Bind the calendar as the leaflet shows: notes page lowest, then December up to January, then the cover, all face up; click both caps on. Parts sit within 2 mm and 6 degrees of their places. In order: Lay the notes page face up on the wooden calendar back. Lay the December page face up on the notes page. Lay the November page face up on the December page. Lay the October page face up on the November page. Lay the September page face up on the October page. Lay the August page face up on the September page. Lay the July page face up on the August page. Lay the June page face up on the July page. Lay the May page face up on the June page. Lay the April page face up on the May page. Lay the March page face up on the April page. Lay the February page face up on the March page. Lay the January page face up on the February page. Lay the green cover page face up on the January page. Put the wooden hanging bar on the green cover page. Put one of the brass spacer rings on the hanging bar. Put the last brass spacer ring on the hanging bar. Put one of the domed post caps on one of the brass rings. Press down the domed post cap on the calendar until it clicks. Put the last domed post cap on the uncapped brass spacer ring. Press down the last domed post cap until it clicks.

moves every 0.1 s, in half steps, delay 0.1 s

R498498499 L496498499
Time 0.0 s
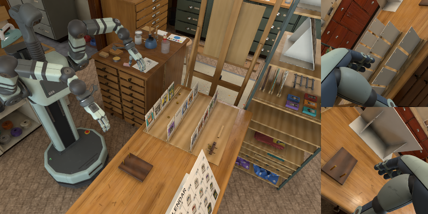C545 R435691409500600500579500439081t513490603i518589604m503590605r489590602e347626424 L468683514499600500421499561081t513510603i518411604m503411605r489410602e396620503

hold
Ri501500500r500491501
R496500501m501500500r500464495
Ri502500500m502500500r502447473 L498498501
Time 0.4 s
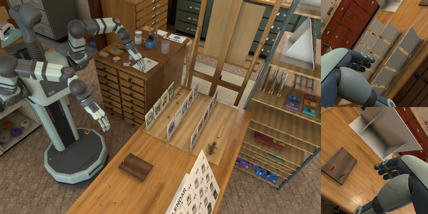C545 R436691409500600500579500439081t513490603i518589604m503590605r489584603e348626424 L468682514499600500421499561081t513510603i518411604m503411605r489410602e396620503

Rr502458456
hold
Rr501496482
Rr500499494
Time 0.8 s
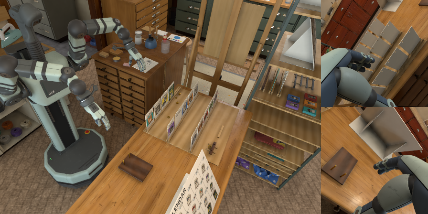C545 R435692409500600500579500439081t513489603i520589604m505590605r491534561e347626424 L468682514499600500421499561081t513510603i518411604m503411605r489410602e396620503

Rr500500496
hold
Rr500501498 Li501500500r500509501
Lm501500500r500536496
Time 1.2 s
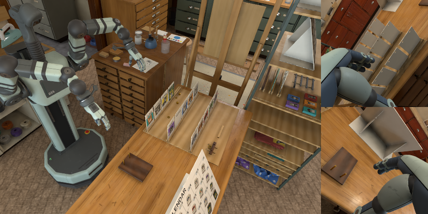C545 R435691409500600500579500439081t513489603i520589604m505590605r491533556e347626424 L468682514499600500421499561081t513510603i518411604m503411605r489410602e396620503

Li502500500m502500500r502553473
Lr502543457
Lr502520463
hold
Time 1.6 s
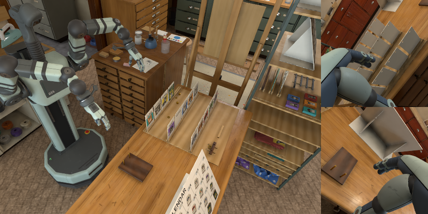C545 R435691409500600500579500439081t513489603i520589604m505590605r491534556e347626424 L468682514499600500421499561081t513510603i520411604m505411605r491466569e396620503

Lr500501494
Lr500500496
R498494499 L496496499r500499496
R498486499e502490499 L496486499e502490499
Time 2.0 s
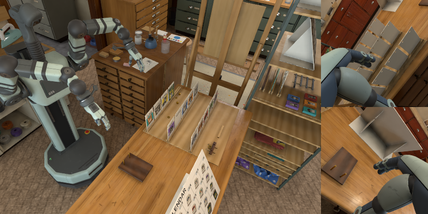C545 R435691409500600500579500439081t513489603i520589604m505590605r491534556e347626424 L468682514499600500421499561081t513511603i520411604m505411605r491467557e396620503

R496474499e502476499 L498474499e502476499
R496464501e502464499 L498462501e502464499
R496454501e502460501 L496452501e502458501
R496444501e501456502 L496444499e498456501
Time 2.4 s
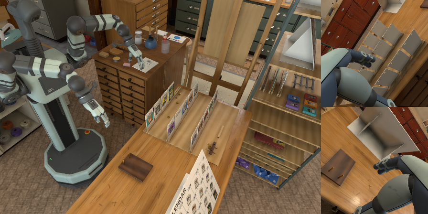C545 R435685409500600500579500439081t513489603i520589604m505590605r491534556e347621424 L468676514499600500421499561081t513511603i520411604m505411605r491466555e396615503

R498448499e502458501 L498448499e499456502
R498456499e504460499 L498456499e502458499
R498458499e502460499 L498456499e502458499
R496458499e502460499 L496458499e502458499
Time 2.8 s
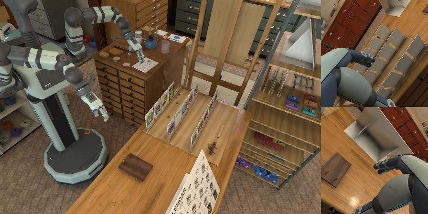C545 R436675409500600500579500439081t513489603i520589604m505590605r491534556e347611424 L468666514499600500421499561081t513511603i520411604m505411605r491466555e396605503

R496458501e502460499 L496456501e502458499
R496456501e502460501 L496456501e502460499
R496456501e502460501 L498456501e502460499
R498458499e502460499 L498456499e502460499
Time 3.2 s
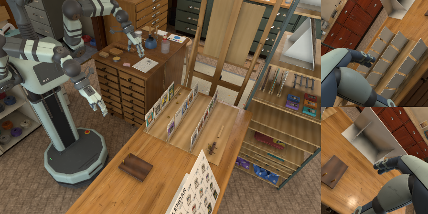C545 R435666409500600500579500439081t513489603i520589604m505590605r491534556e347602424 L468657514499600500421499561081t513511603i520411604m505411605r491466555e396596503

R498458499e504460499 L498458499e502458499
R498458499e504460499 L496458499e502458499
R496456501e502460499 L496456501e502458499
R496456501e502460499 L496456501e502458499
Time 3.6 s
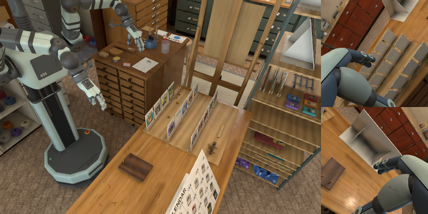C545 R436657409500600500579500439081t513489603i520589604m505590605r491534556e347593424 L468648514499600500421499561081t513511603i520411604m505411605r491466555e396587503

R496458499e502460499 L496458499e502460499
R496464499e505462497 L496464499e505462497
R496474499e505468495 L496474499e505468495
Re505484497 L498486499e505482497
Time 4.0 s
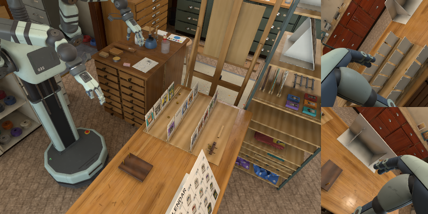C545 R435648409500600500579500439081t513489603i520589604m505590605r491534556e347584424 L468640514499600500421499561081t513511603i520411604m505411605r491466555e396578503

R498496499
hold
L496496501
hold
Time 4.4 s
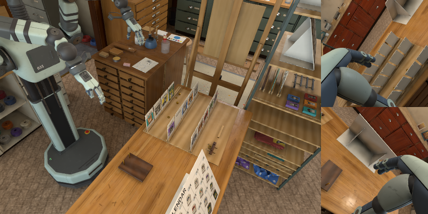C545 R436648409500600500579500439081t513489603i520589604m505590605r491534556e348582424 L468639514499600500421499561081t513511603i520411604m505411605r491466555e396576503

R496496501
B503503497
B509509490
B517516481
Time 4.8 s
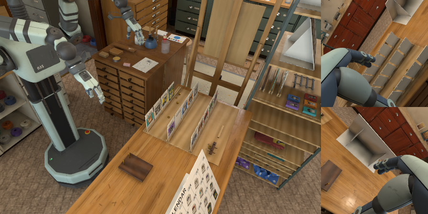C545 R435647409501600500579499439081t513489603i520589604m505590605r491534556e348582424 L468638513500600500421499562081t513511603i520411604m505411605r491466555e396576503

B525524473
B533531465
B540537457
B544540453
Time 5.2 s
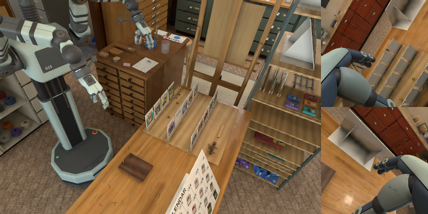C545 R443648401500600500573500432081t513489603i520589604m505590605r491534556e356582424 L485638502500600500427499569081t513511603i520411604m505411605r491466555e410576499

B548543449
B549544447
B550545446
B548544448
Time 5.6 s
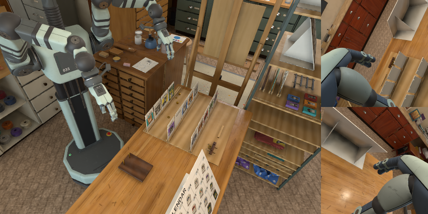C545 R455648386500600500562500422081t513489603i520589604m505590605r491534556e371582422 L512639479499600500439499579081t513511603i520411604m505411605r491466555e436576488

B546542451
B542539455
B537534460
B530527468
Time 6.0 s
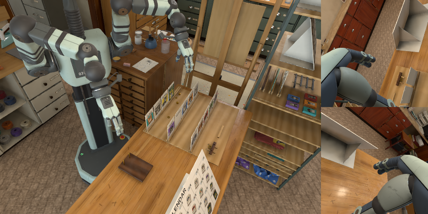C545 R464648370500600500550500414081t513489603i520589604m505590605r491534556e385582418 L533639455499600501450499587081t513511603i520411604m505411605r491466555e460576474

B522521476
B514513485
B506506493
hold
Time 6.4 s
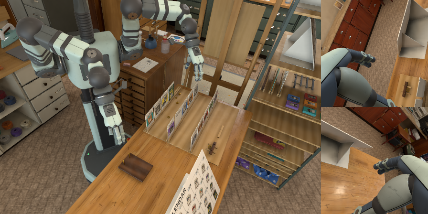C545 R466648363500600500545500411081t513489603i520589604m505590605r491534556e392581415 L541639442499600501456499590081t513511603i520411604m505411605r491466555e470576465

hold
hold
hold
hold
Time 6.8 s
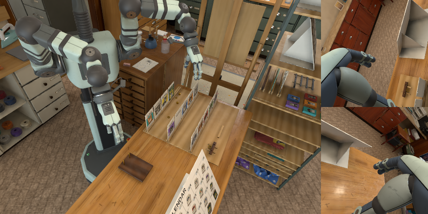C545 R465647364500600500545499411081t513489603i520589604m505590605r491534556e393582415 L540638443500600500456499590081t513511603i520411604m505411605r491466555e471576465

hold
hold
hold
R495498503 L499500504502492501500t500498501i500504501m500502500
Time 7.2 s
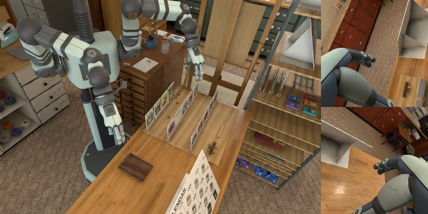C545 R466648363500600500545500411081t513489603i520589604m505590605r491534556e393582415 L541639443499600501456499590081t513511603i520411604m505411605r491466555e471576465

L504504501505484503500t500495501i500508501m500505500
L511508499509476506500t500492501i500510501m500508500
L515512500511470507500t500490501i500510500m500510500
L514512502513466507500t500490500i500510500m500511500
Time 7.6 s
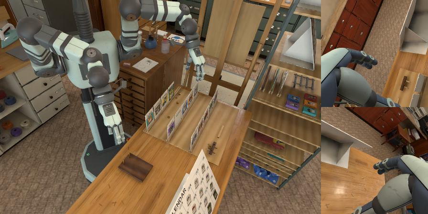C545 R466648363500600500545500411081t513489603i520589604m505590605r491534556e393582415 L543640443496600505445493583073t513504604i520421606m505417605r491466555e471577462

L512510503513466507500t500489500i500511500m500511500
L512508503513466507500t500489500i500511500m500511500
L514510504513466507500t500489500i500506500m500511500
L515512504513466507500t500491500i500504500m500505500
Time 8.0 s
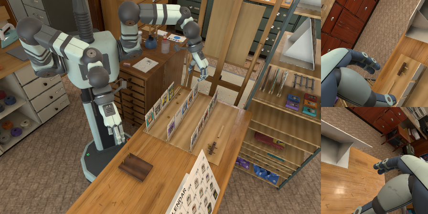C545 R466648363500600500545500411081t513489603i520589604m505590605r491534556e393582415 L546643444488598512426483565046t513491605i520434606m505431605r491466555e470580458

L516512502511466507500t500497500i500503500m500505500
L514512502511466507500t500497500
L514512504513466507500t500493499i500505499m500505499
L514510504513466507500t500499500i500501500m500501500
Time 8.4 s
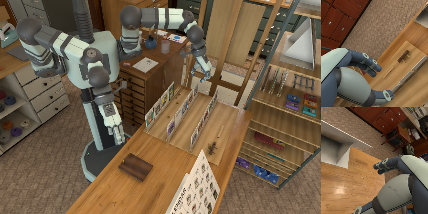C545 R466648363500600500545500411081t513489603i520589604m505590605r491534556e393582415 L549646444478596516414473543035t513484605i520438606m505437605r491466555e472583454

L514510504513466507500
L514512504511466507500t500502500
L515512504510466509500
L514512504512468509500
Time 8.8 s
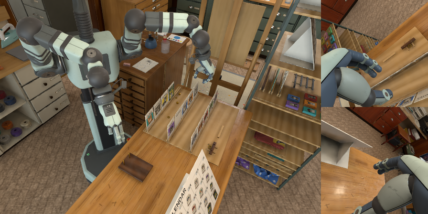C545 R466648363500600500545500411081t513489603i520589604m505590605r491534556e393582415 L553648444468593518408465517033t513483604i520438606m505438605r491466555e477585452

L515512504513468507500
L514512504513466507500
L514510504513466507500
L513510505513468507500
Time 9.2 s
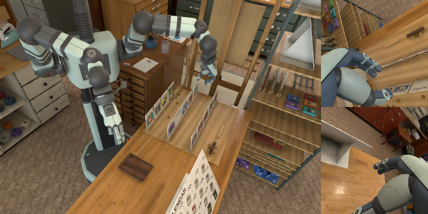C545 R466648363500600500545500411081t513489603i520589604m505590605r491534556e393582415 L556651445458589517409459491033t513483604i520438606m505438605r491466555e484587453

L513512505511466507500
L513512505511466507500
L513512505513466507500
L513512505513468507500
